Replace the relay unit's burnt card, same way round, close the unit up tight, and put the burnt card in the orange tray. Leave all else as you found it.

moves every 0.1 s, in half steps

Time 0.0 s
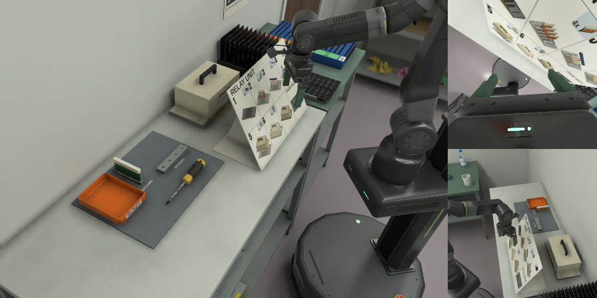C542 R566680515499600500481500598110e643579487

hold
R502494499
R502482499e500484500
R502468499e498466501
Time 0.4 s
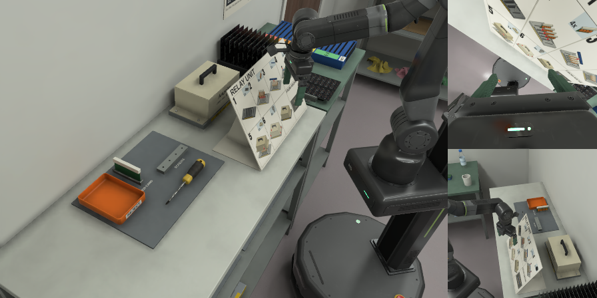C542 R566677515499600500481500598110e643578487

R500454500e500456500
R502446499e504456499
R502448499e504456499
R500456500e500458500
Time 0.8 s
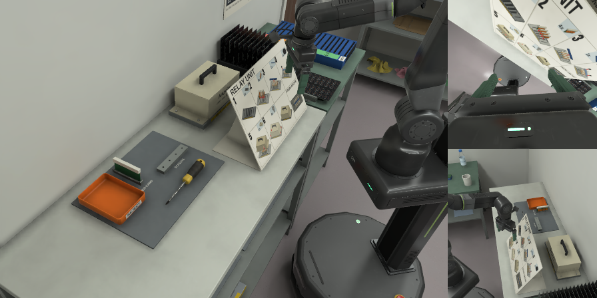C542 R566667515499600500481500598110e644568487

R499460498e498460501
R499462498e498460501
R502460499e500458500
R502464499e498458501
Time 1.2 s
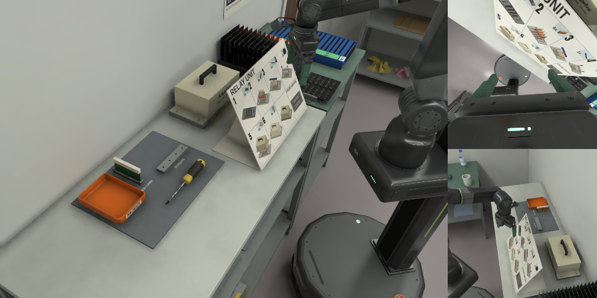C542 R566659515499600500481500598110e644559487

R502472499e494462500
hold
hold
hold
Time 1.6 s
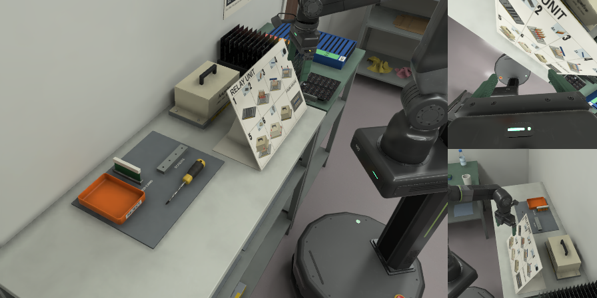C542 R566656515500600500481500598110e643554487

hold
hold
B500501499
B502504493
B506510482
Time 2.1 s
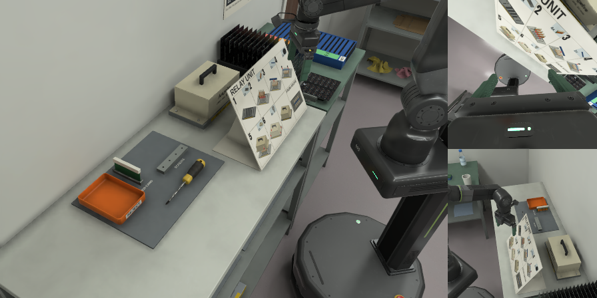C542 R566656515499600500482500598110e643555486

B511517469
B515524458
B519529448
B523533439
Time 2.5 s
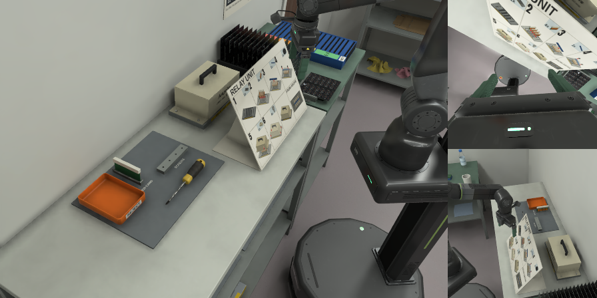C542 R566656517499600500494500600110e639555479

B525537431
B527540426
B528541424
B529542423
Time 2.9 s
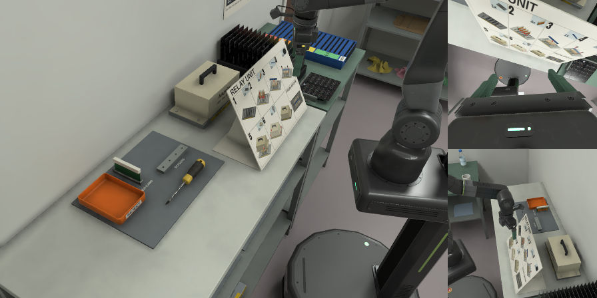C542 R566656521499600500516500599110e629555469

B529541423
B528540426
B525537431
B522533438
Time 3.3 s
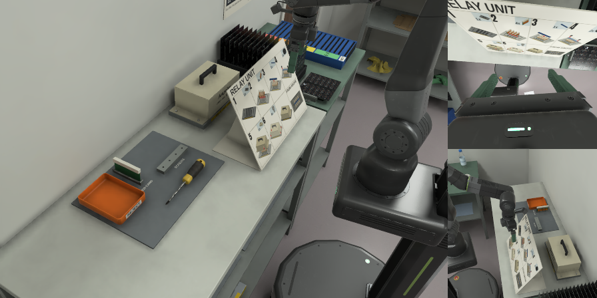C542 R566656525500600500537500593110e617555460

B519528447
B515523458
R502500501 B511518469
B507511480
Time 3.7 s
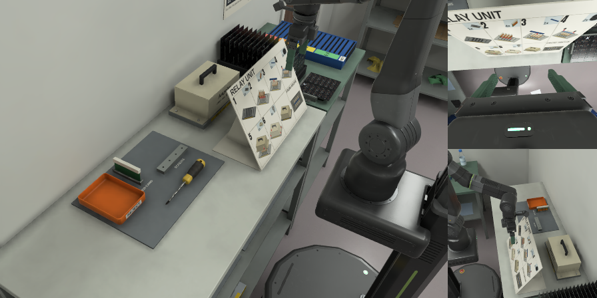C542 R567656527500600500549500587110e608555456

hold
hold
hold
hold
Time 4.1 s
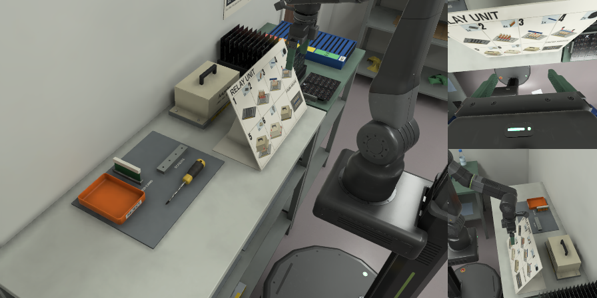C542 R567656528500600500550500587110e608555456

hold
E503501
E521505
E551513
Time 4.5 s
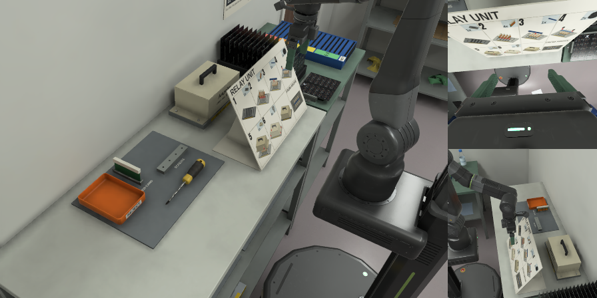C542 R567656528500600500550500587110e608555456

E585521
E610527
E619529
E609527
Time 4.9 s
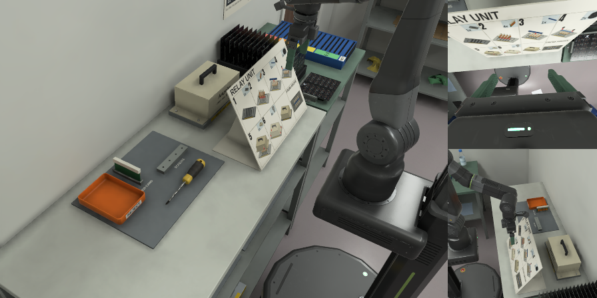C542 R567656528500600500550500587110e608555456

E580520
hold
hold
hold
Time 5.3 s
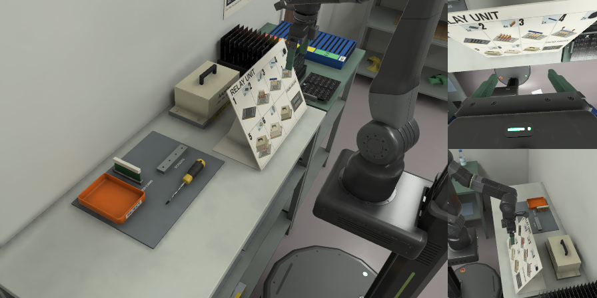C542 R567656528500600500550500587110e608555456

hold
hold
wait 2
R480500514500512500495
R456502531500526500486
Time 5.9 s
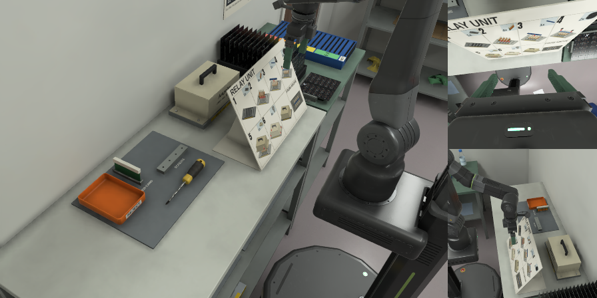C542 R565656530500600501555500583110e606555457

R433504550500540500500
R420504559500550500478
R411504565500554500500
R411502565500554500491
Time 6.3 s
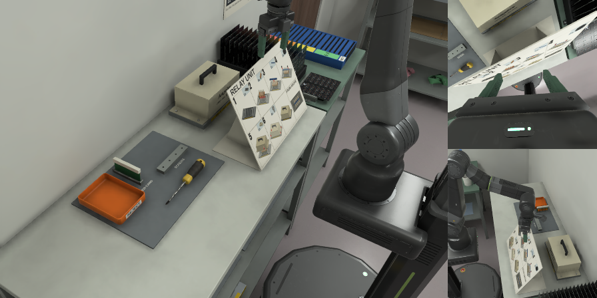C542 R547657543500600500582500558079e594559470

R413502564501554502500
R414506561501554502491
R416522556500554500500
R419540551502554499491
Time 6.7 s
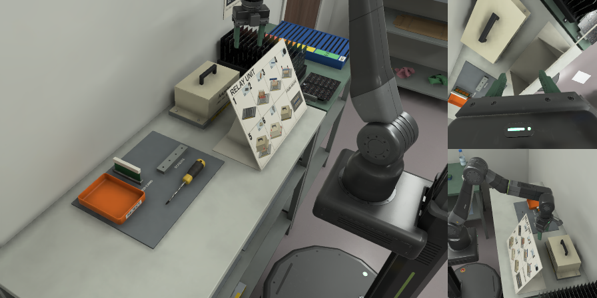C542 R528660556501600499598499521061e579568483

R423556545503554501500
R426564542501554502492
R429566543501554502500
R429568543503552501492
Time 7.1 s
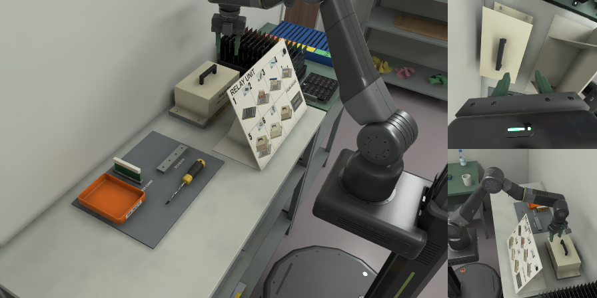C542 R512674566501600500598499480045e564581495

R432564542503550501500
R439558537501546502497
R453544528501536502500
R470528517500524500500
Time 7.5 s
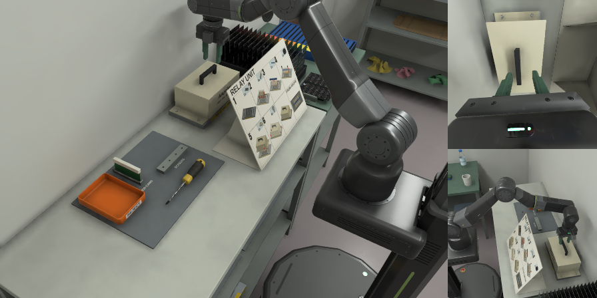C542 R500685574500600499588499452042e553596503

R488512507
R496504501503504501500
R501498497
hold
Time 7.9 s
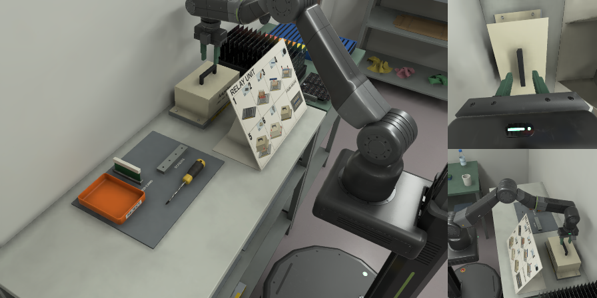C542 R499687574500600500586500449042e552599504

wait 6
R501496497
hold
R503496497
hold
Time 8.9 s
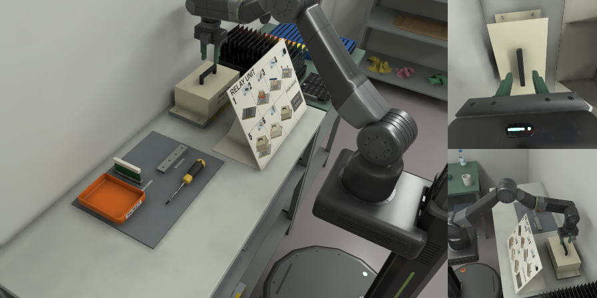C542 R499686574500600500586500449042e552598504

R501498497
R499502498
R496520495
R495542493500498500500
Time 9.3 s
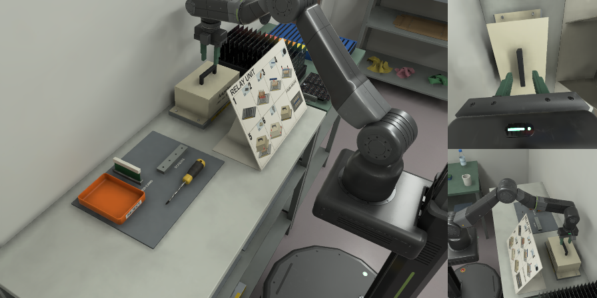C542 R499688574500600500586500449042e552599504

R497558492
R499564496
R501554497
R501536497
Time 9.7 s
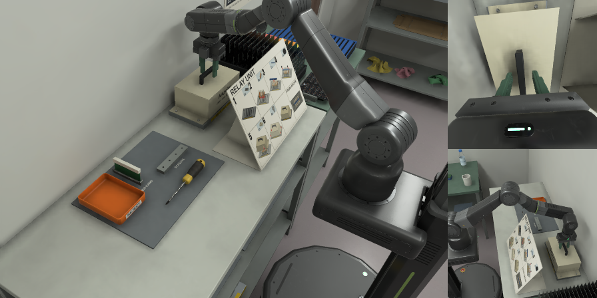C542 R498701573500600500586500450042e549604506

R501516497
hold
hold
R501498497500500500460
R501498497500500500460
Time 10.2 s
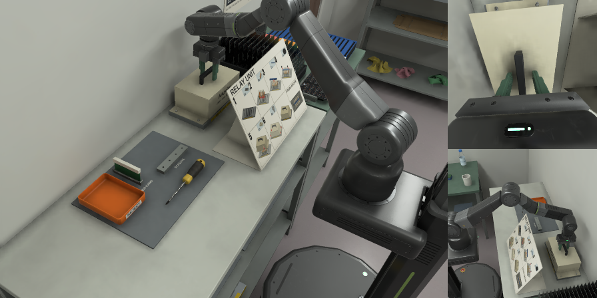C542 R498703573500600500586500450042e548605506

R501498497500500500460
hold
R501498497500500500460
hold
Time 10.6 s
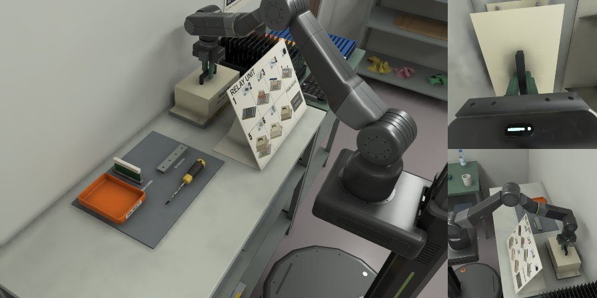C542 R498703574500600500586500449014e548605506

hold
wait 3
R505488496
R504482492
R504478477
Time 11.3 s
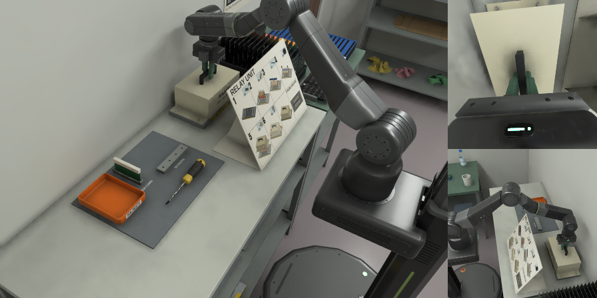C542 R498703573500600500586500449014e549604506

R504476458
R501476440
R497478429
R496476431
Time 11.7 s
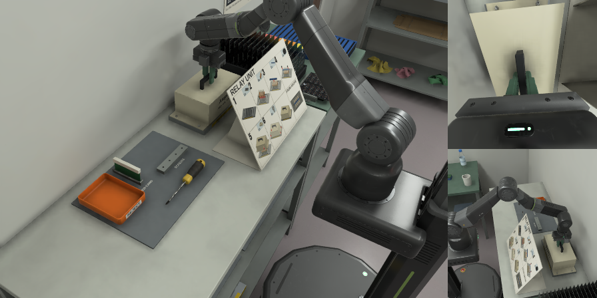C542 R498703563500600500586500449014e549598501

R497480429
R496478431
R496482431
R496480448
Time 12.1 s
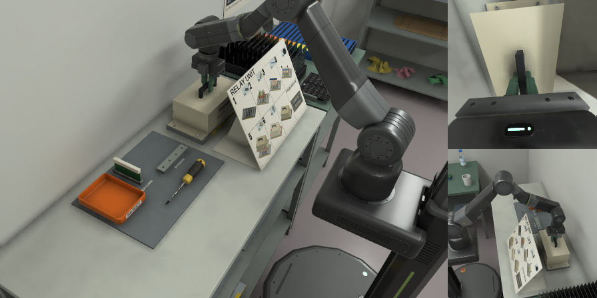C542 R498703550500600500586500449014e550592494

R496484467
R499492485
R499498496
hold
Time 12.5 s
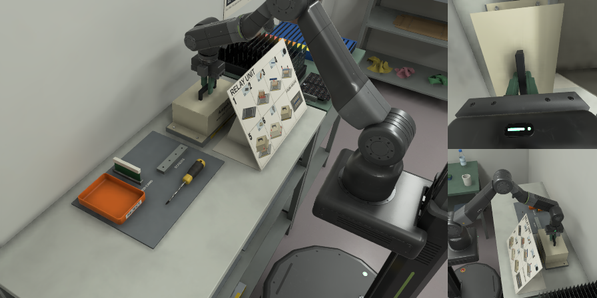C542 R498703548500600500586500449014e549592492

hold
R499498496500498500528
hold
hold
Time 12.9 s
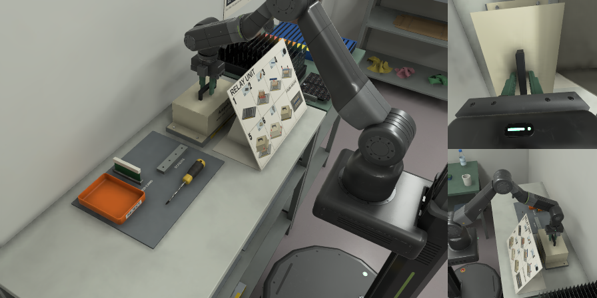C542 R497703548500600500586500449037e549592492

hold
hold
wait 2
R501478497
R500454494
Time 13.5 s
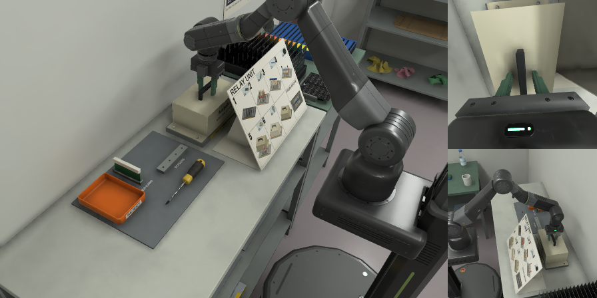C542 R497702548500600500586500450042e550591492

R493440475
R485444452500500500503
R476464428
R471488410
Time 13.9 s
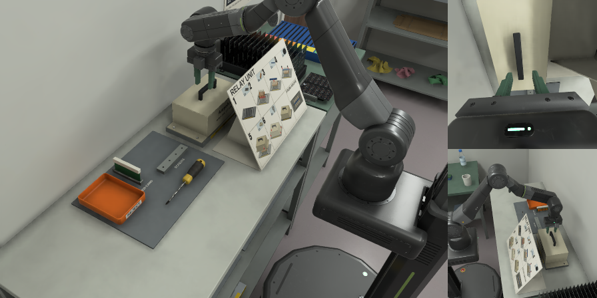C542 R494691539500600500586500450042e552585485

R469504403
R469510403
R469514405
R472518406
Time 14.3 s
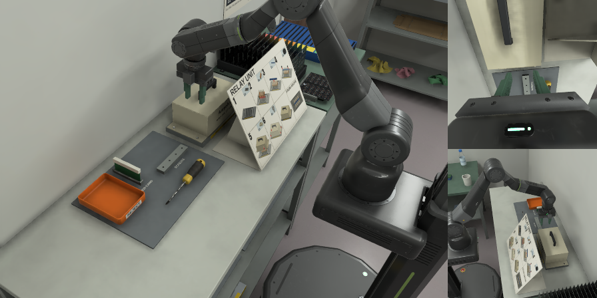C542 R487693518500600500586500450045e549583474

R478522406500498500500
R488522404500498500503
R500522402
R511522402498500501504
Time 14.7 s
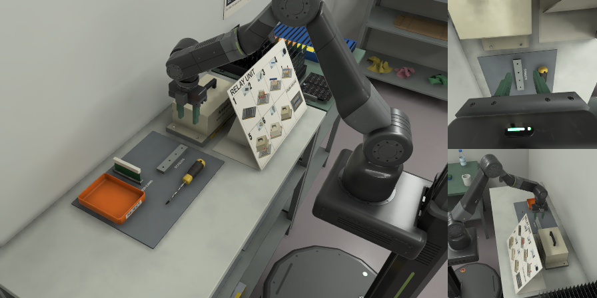C542 R484698500501600501587500450045e547581464

R515522403
R516522405498498501505
R516520409
R515518418
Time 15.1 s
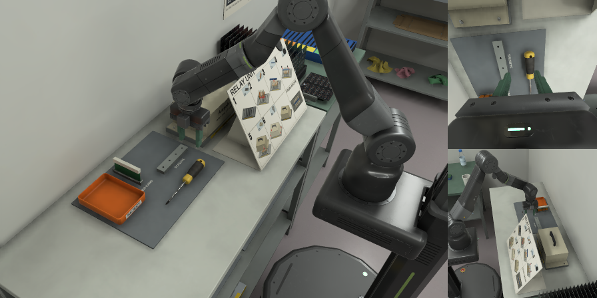C542 R487704477500600500587500451050e547579454

R512512440
R509508460
R506502483500500500500
R502500495
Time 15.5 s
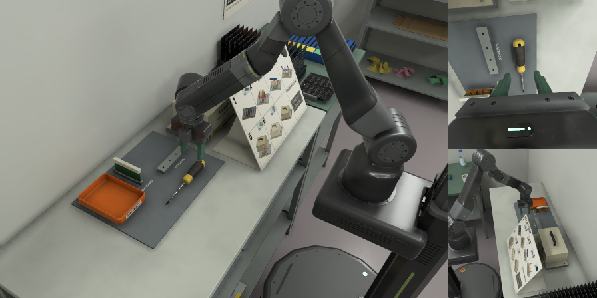C542 R488706468500600500587500451050e547579449

hold
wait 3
R503498501
R503498503
hold
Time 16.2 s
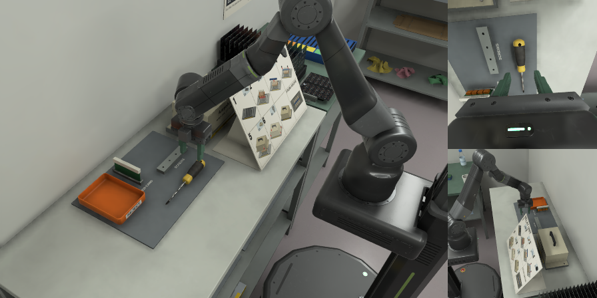C542 R488706468500600500587500451050e547579449

hold
hold
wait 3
R507518512
R513540523
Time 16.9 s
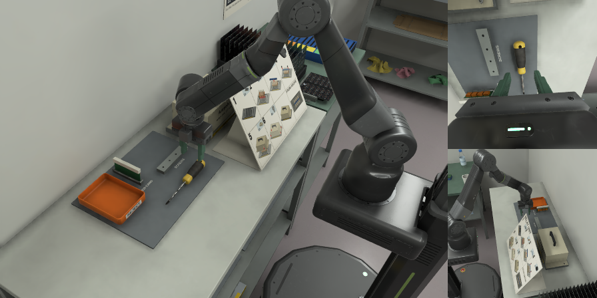C542 R489709470500600500587500451050e547580449

R516560532
R517568534
R513572525501502502500
R509570512
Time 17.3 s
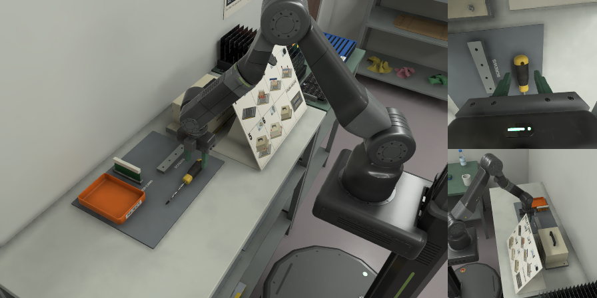C542 R491722475500600500587500451050e539587454

R506554504
R503536501500500500500
R502522499
R502514499
